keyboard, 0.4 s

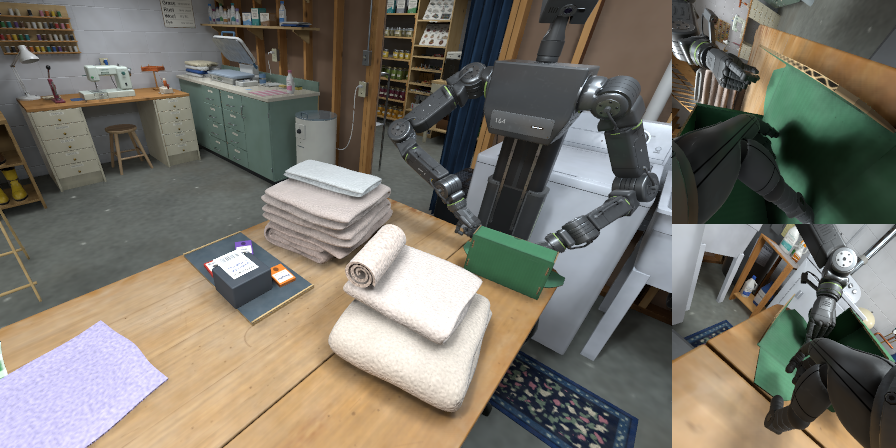R 491 624 981, 4 100 -5, 75 -6 -66, 21, tips 14 16 91, 14 62 91, 5 37 62, -8 34 55, -18 33 50. L 615 646 824, -26 90 -34, 80 0 -60, 65, tips 10 13 102, 11 -93 102, 5 -37 62, -8 -34 56, -18 -33 50. Base. Camera 654, 2 51 86, 100 -3 0

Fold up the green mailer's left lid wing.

R> d2 f11 s2 x1 L> x15 thumb 3 -3 1 index 3 2 1
